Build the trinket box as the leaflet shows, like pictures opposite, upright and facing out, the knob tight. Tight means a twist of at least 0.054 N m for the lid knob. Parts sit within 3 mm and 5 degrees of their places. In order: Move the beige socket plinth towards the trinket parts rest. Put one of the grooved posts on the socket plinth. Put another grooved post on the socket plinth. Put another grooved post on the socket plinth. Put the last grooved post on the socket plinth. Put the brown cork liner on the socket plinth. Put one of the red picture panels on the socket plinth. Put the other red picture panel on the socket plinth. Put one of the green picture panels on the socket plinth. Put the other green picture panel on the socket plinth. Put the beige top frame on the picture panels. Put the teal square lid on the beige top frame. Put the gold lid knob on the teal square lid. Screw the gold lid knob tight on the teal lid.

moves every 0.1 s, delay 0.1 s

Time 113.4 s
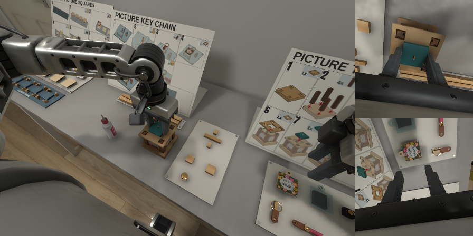C550 R575586285499600500452500413040e623545233 L487600320500600500413500549042e415540320 E525550

hold
hold
L500501500501500500522
hold
hold
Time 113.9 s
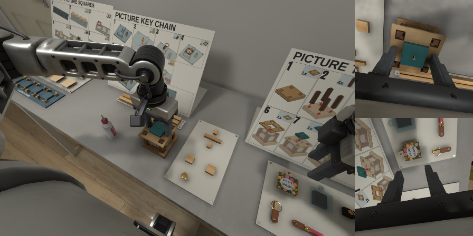C550 R575586285499600500452500413040e623545233 L487601320500600501413500549064e415541320 E525550

hold
L500499500
L500491500e500493501
L502483497500498500500
L509482485499494500500
L518486472499489500500
